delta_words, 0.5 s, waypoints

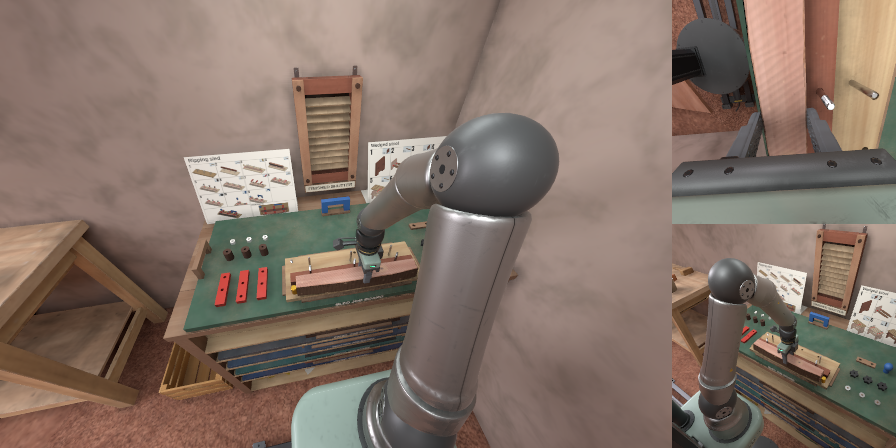R 91 612 419, 0 100 0, -17 0 98, 50. Base. Camera 718, 0 69 72, 100 0 0

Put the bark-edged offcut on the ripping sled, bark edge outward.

R left 1 down 20 away 2 tipaway 0 close 10
